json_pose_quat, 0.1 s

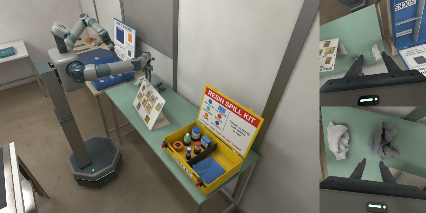R 738 -86 1005, -1 0 -100, 3 -100 0, 52. L 523 123 1228, 30 -5 -95, 17 98 0, 70. Base. Camera -166 -1659 2094, 43 65 -63, 82 -57 -4
{"right": {"position": [0.738, -0.086, 1.005], "rotation": [0.001, 1.000, 0.013, -0.005], "gripper": 0.052}, "left": {"position": [0.523, 0.123, 1.228], "rotation": [0.154, 0.086, 0.984, -0.013], "gripper": 0.070}, "base": [0.000, 0.000, 0.000]}

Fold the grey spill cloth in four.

{"right": {"position": [0.743, -0.087, 0.954], "rotation": [0.000, 1.000, 0.013, -0.001]}}
